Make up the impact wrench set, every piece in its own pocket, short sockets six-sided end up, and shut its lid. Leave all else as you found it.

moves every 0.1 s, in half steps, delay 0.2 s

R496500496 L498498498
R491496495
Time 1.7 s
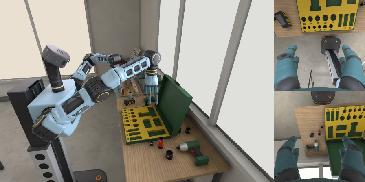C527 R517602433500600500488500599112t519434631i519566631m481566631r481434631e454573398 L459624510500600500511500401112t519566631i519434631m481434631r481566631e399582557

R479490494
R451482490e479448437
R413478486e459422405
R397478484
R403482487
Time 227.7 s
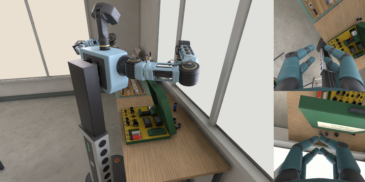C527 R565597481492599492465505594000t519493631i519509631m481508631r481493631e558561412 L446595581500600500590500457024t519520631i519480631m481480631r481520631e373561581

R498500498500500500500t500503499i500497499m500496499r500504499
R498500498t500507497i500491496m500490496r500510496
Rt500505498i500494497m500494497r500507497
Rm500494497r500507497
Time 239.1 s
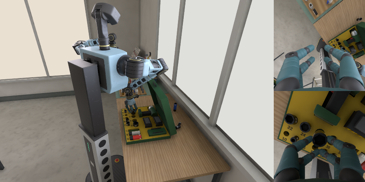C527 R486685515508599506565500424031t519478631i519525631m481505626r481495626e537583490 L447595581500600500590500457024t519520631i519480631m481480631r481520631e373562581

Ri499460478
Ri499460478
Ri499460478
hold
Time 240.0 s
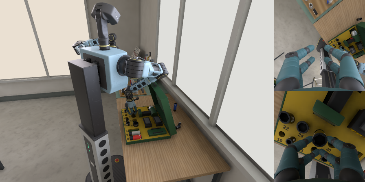C527 R486688515507600505565499424031t519478631i519525631m481505626r481495626e537585489 L446595581500600500590500457024t519520631i519480631m481480631r481520631e373561581

R502510498e504526484
R500512498e502526484
R500512496e502526484
R498512498e500526484
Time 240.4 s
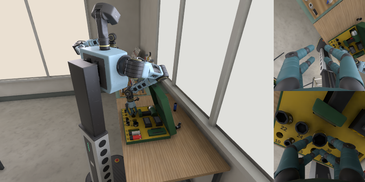C527 R486690515506600503565499424031t519478631i519525631m481505626r481495626e538589487 L447595581500600500590500457024t519520631i519480631m481480631r481520631e373562581

R500512498
R500512498
hold
hold
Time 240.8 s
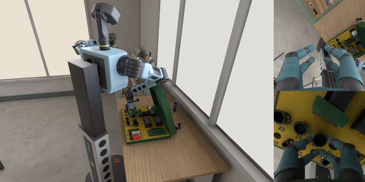C527 R486692515506600503565499424031t519478631i519525631m481505626r481495626e538592485 L446595581500600500590500457024t519520631i519480631m481480631r481520631e373561581

R500500496
hold
hold
hold
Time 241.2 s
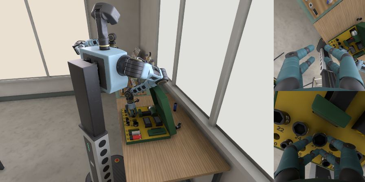C527 R486692515506600504565499424031t519478631i519525631m481505626r481495626e538593484 L446595581500600500590500457024t519520631i519480631m481480631r481520631e373561581

R500500496t500513496i500477492m500491495r500510495
Rt500501500i500501500m500501500r500501500
Rt500498500i500502500m500502500r500498500
R500498498t500496500i500504500m500503500r500496500
Rt500493499i500506499m500513502r500486502
Rt500493500m500516504r500483504
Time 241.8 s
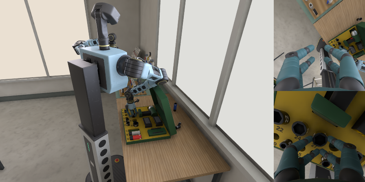C527 R486693515506600504565499424036t519476631i519528632m481508626r481493626e538593484 L446595581500600500590500457024t519520631i519480631m481480631r481520631e373561581

Rt500498500i500501500m500516504r500484504
Ri500498500m500511503r500489503
Ri500497500m500507501r500493501
Rm500504501r500496501
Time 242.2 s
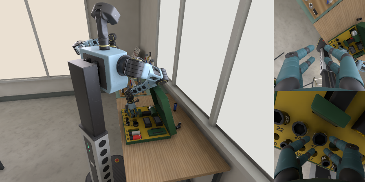C527 R486692515506600504565499424046t519470631i519532631m481523630r481477630e538593484 L446595581500600500590500457024t519520631i519480631m481480631r481520631e373561581

Rt499500500
hold
Rm500501500r500499500
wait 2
R500474498
R500444498500502500500
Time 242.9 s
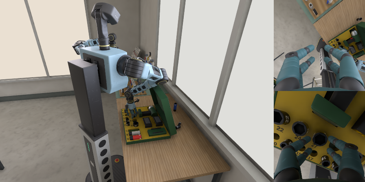C527 R486692515506600504565499424043t518471631i519530631m481529631r481471631e538593484 L446595581500600500590500457024t519520631i519480631m481480631r481520631e373561581

R507408495502508500500
R515382492502516500500
R528362485504528500500
R538348482504536500500
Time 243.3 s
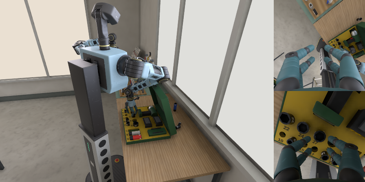C527 R487682515506600504562500422042t518471631i519529631m481529631r481471631e542587484 L446595581500600500590500457024t519520631i519480631m481480631r481520631e373561581

R545342479506544501500e562408451
R549338479506548501500
R551338478506552501500
R551338476506554501500
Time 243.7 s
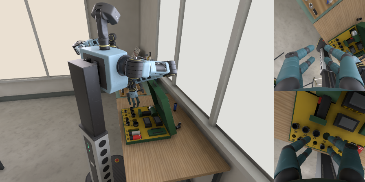C527 R493658513506600507545503411042t518471631i519529631m481529631r481471631e552574476 L447595581500600500590500457024t519520631i519480631m481480631r481520631e373561581

R553338476506554501500
R555338474506554501500
R561340475508556501500
R567344473508556503500
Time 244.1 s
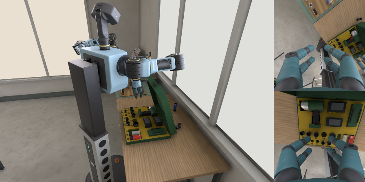C527 R501634510507599509519507402042t518471631i519529631m481529631r481471631e559561464 L446595581500600500590500457024t519520631i519480631m481480631r481520631e373561581

R580350473508558503500e513434385
R590358472510560503500
R604368474510562503500
R618382473511564505500
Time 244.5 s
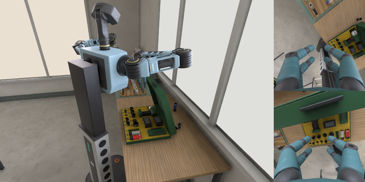C527 R512611506509599511489512401042t518471631i519529631m481529631r481471631e562551447 L446595581500600500590500457024t519520631i519480631m481480631r481520631e373561581

R634400473511564505500
R646422472511564507500
R658448474511562505500
R664472474511560505500
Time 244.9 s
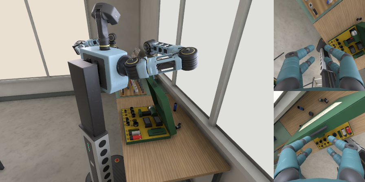C527 R531594503510598514457517411042t518471631i519529631m481529631r481471631e561549428 L446595581500600500590500457024t519520631i519480631m481480631r481520631e373561581

R666502477511560505500
R664530476513562508500
R652564477513566508500
R637592479515570508500
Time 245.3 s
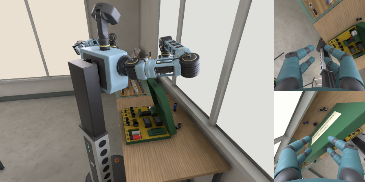C527 R555592500510598517431519430042t518471631i519529631m481529631r481471631e558554416 L447595581500600500590500457024t519520631i519480631m481480631r481520631e373561581

R615618481515572508500
R595638483515572510500e490528479
R572652486515568510500
R556660488515566510500
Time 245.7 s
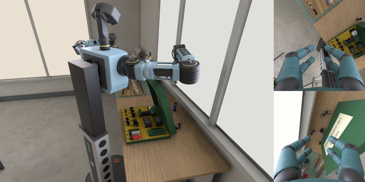C527 R574608498511597520410519461042t518471631i519529631m481529631r481471631e557560411 L447595581500600500590500457024t519520631i519480631m481480631r481520631e373561581

R539666490513564510500
R527670491513560510500
R517672492513558512500
R513672491513558512500
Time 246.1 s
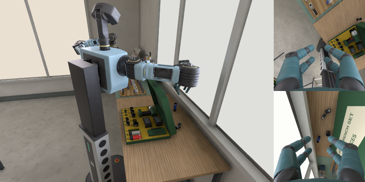C527 R582632497513597523401514494042t518471631i519529631m481529631r481471631e557564411 L447595581500600500590500457024t519520631i519480631m481480631r481520631e373561581

R511672491513556512500
R511672491513556512500e511550546
R509672491513554512500e510558555
R509666493513552510500e507562561
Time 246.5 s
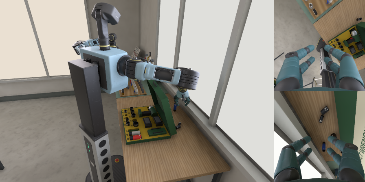C527 R584659496513596525403507524042t518471631i519529631m481529631r481471631e559571416 L447595581500600500590500457024t519520631i519480631m481480631r481520631e373561581

R505644493511540507500
R503612494507528505500
R501572494
hold
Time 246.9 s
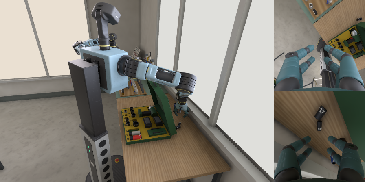C527 R586682496514595527411500546042t518471631i519529631m481529631r481471631e560580425 L447595581500600500590500457024t519520631i519480631m481480631r481520631e373561581

hold
hold
hold
hold
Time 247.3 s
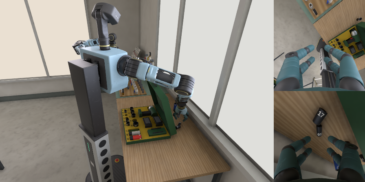C527 R586686495515595527412500548042t518471631i519529631m481529631r481471631e559582427 L447595581500600500590500457024t519520631i519480631m481480631r481520631e373561581

R496504496
R495510493
R495522491500498500500
R497534494
R496544496
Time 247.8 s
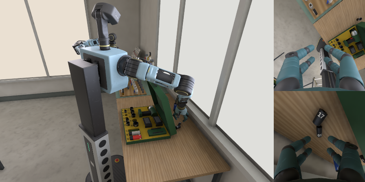C527 R586688495515595527412500548042t518471631i519529631m481529631r481471631e559583427 L447595581500600500590500457024t519520631i519480631m481480631r481520631e373561581

R498550498
R500548500500500498500
R500540500
R500526500
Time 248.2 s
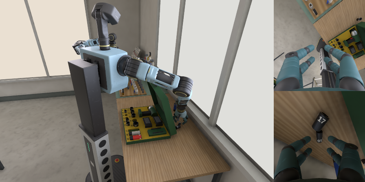C527 R586695494514595527412500547042t518471631i519529631m481529631r481471631e558587430 L447595581500600500590500457024t519520631i519480631m481480631r481520631e373561581

hold
hold
hold
hold
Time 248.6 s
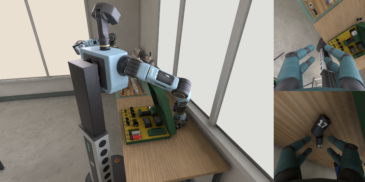C527 R586698495515595527412500547042t518471631i519529631m481529631r481471631e558589432 L447595581500600500590500457024t519520631i519480631m481480631r481520631e373561581

Rt500505500i500494500m500494500r500506500
Rt500511500i500488500m500488500r500512500
Rt500511500i500488500m500488500r500512500
Rt500511500i500488500m500488500r500512500
Rt500504500i500496500m500497500r500503500
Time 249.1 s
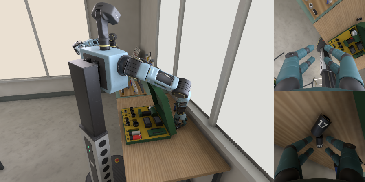C527 R586698495515595527412500547024t518480631i519520631m481520631r481480631e558589432 L447595581500600500590500457024t519520631i519480631m481480631r481520631e373561581

Rt500504499i500493498m500493498r500507498
Rt500508496i500485493m500487494r500514494
Rt500514494i500478489m500479490r500521490
Ri500479490m500484492r500516492
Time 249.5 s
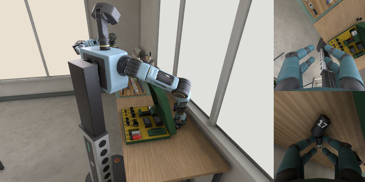C527 R586698495515595527412500548015t518485630i519515631m481511629r481489629e558589432 L447595581500600500590500457024t519520631i519480631m481480631r481520631e373561581

Rt500514495i500479491m500488494r500512494
hold
hold
R498476498
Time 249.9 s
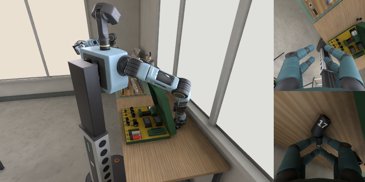C527 R586698495515595527412500548013t518486630i519515630m481506627r481494627e558589432 L447595581500600500590500457024t519520631i519480631m481480631r481520631e373561581

R498454496
R500438486502502500500e510458465
R502434468504504502500e506454448
R506436432507508505500
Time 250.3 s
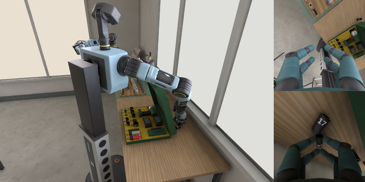C527 R586693494515595527412500548013t518486630i519515631m481506627r481495627e558586429 L447595581500600500590500457024t519520631i519480631m481480631r481520631e373561581

R512438395511512509500
R518442363515516512500
R519444347519518514500
R519448337520520516500
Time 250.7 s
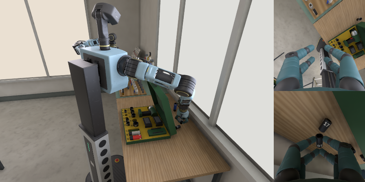C527 R587684482514594531415495552013t518486630i519515631m481506627r481495627e557578415 L447595581500600500590500457024t519520631i519480631m481480631r481520631e373561581

R515450335520520516500
R505452333518522516500
R486454337516524516500
R457458346514526516500
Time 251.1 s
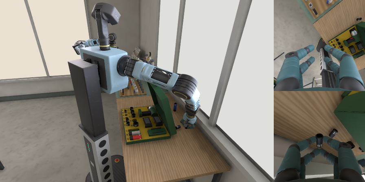C527 R590677457509592539422483560013t518486630i519515631m481506627r481495627e548571397 L447595581500600500590500457024t519520631i519480631m481480631r481520631e373561581

R426464359512526515500
R393474381509528513500e410446427
R366482402503528512500
R347492430499526510500
